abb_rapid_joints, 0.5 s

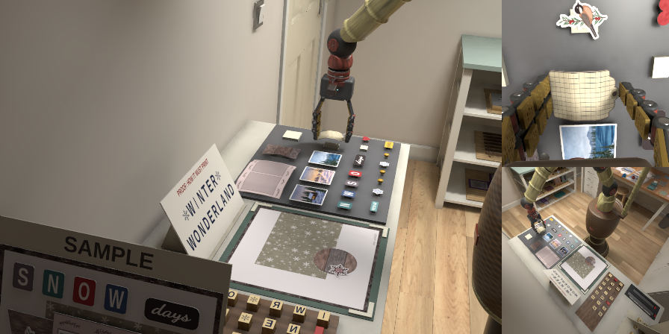R joints 28 34 30 73 0 43 62, 612 -316 53, -1 0 -100, -100 0 1, 80. Torso joints 231. Base. Camera 415 1258 729, 24 -86 -45, -96 -29 4
MoveAbsJ [28.5,34.3,29.6,72.9,-0.2,43.1,61.8], vmax, fine, tool0;
g_MoveTo 79.6;
Set_torso [230.8];
Set_base [0.0,0.0,0.0];

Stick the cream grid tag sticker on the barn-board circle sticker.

MoveAbsJ [28.5,33.8,29.3,73.0,-0.2,44.1,61.8], vmax, fine, tool0;
Set_base [0.0,-0.2,0.0];
